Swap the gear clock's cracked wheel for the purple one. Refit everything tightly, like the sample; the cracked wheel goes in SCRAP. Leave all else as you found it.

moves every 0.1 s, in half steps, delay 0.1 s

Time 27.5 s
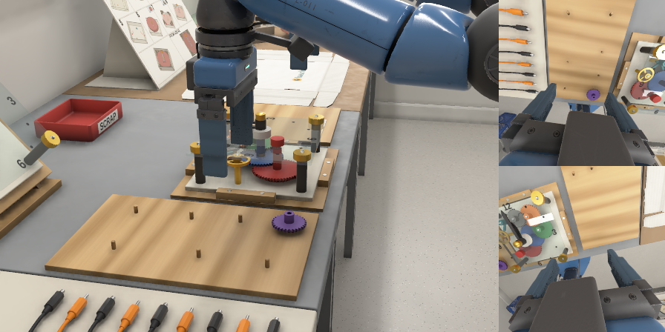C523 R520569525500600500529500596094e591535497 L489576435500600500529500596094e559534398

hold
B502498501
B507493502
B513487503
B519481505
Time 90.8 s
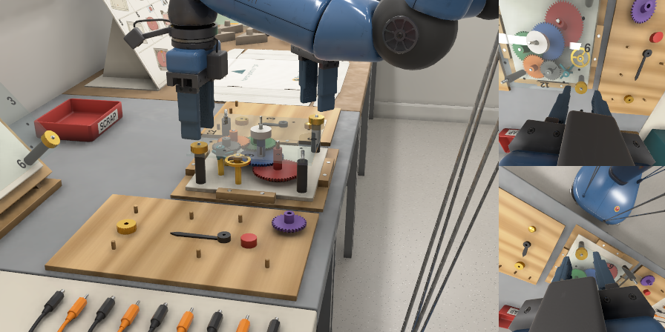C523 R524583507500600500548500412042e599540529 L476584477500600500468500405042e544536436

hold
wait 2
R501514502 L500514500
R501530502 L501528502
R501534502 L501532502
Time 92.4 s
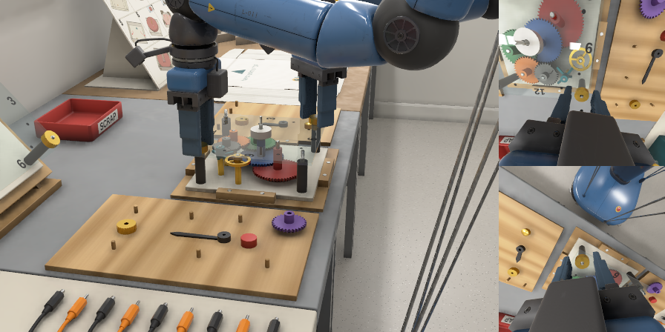C523 R524591508500600500548500412042e601540529 L476590478500600500468500405025e544536436

hold
R500498500500500500467
hold
hold
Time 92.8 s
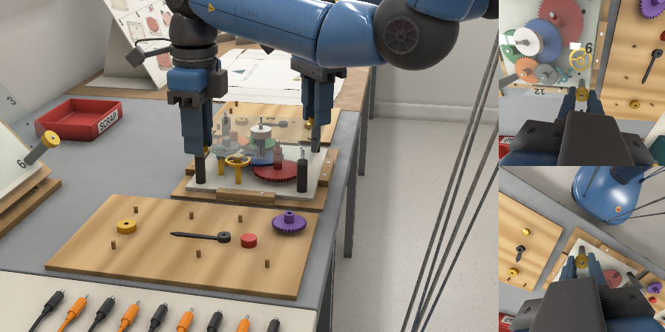C523 R524591508500600500548500412025e601540529 L476590478500600500468500405025e544536436

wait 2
R500498500500454500500 L500500500500454500500
R500498500500408500500 L500500500500408500500
R499498498500390500500 L500500500500392500500
R499498498500390500500 L500500500500390500500
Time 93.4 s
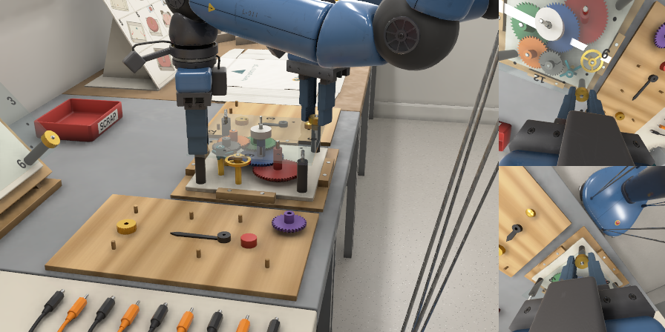C523 R524591508500600500587500450025e601540529 L476590477500600500522500402025e544536436

R501498497498390501500 L501500502500390500500
R502498499498390501500 L501500502500390500500
R500498500500390500500 L501500502500390500500
R500498500500390500500 L501500502500390500500
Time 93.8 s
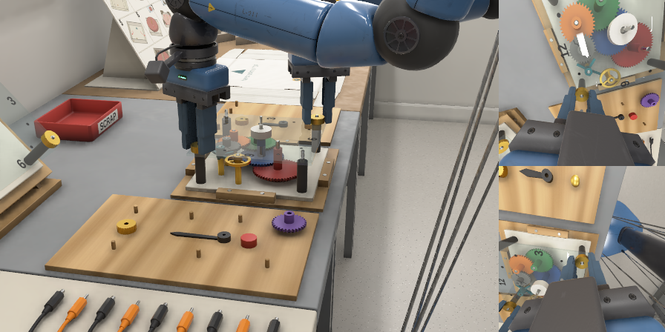C523 R524591508500600500595500531025e601540529 L476590477500600500587500451025e544536436

R500498500500390500500 L499500503500392500500
R500498500500390500500 L498500501500392500500
R500498500500392500500 L498500501500390500500
R500498500500390500500 L498500501500390500500
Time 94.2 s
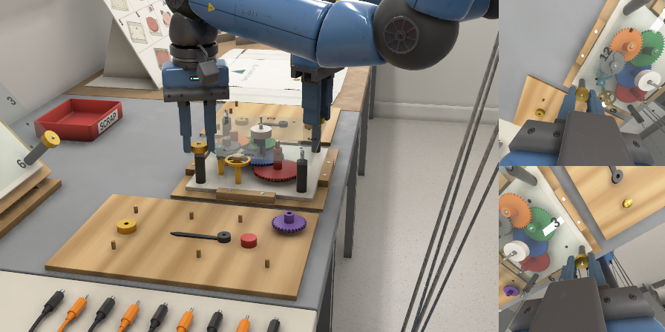C523 R524591508500600500541500591025e601540529 L476590477500600500595500531025e544536436

R500498500500390500500 L498500501501390502500
R500498500500390500500 L498500501501390502500
R500498500500390500500 L497500499500390500500
R500498500500390500500 L497500499500390500500
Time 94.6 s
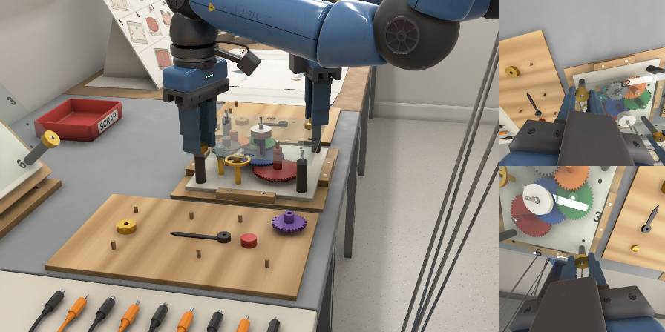C523 R524591507500600500460500592025e601540529 L476590478500600500541500591025e544536436

R500498500500390500500 L497500499500390500500
R500498500500392500500 L497500499500390500500
R500498500500392500500 L497500499500390500500
R500498500500390500500 L497500499498390501500
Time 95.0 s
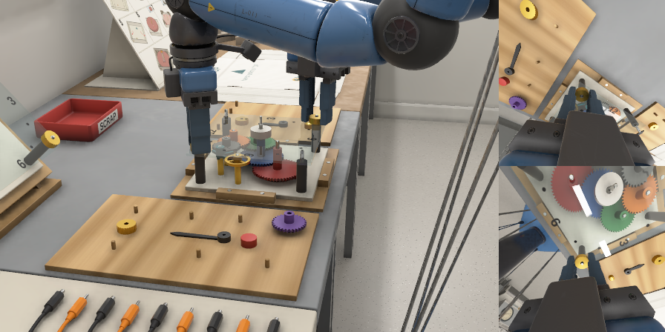C523 R524591507500600500409500542025e601540529 L476590478501600500469500595025e544536436

R500498500500390500500 L498500497498390501500
R500498500500390500500 L498500497500390500500
R500498500501390502500 L499500498500390500500
R501498502501390502500 L499500498498390501500
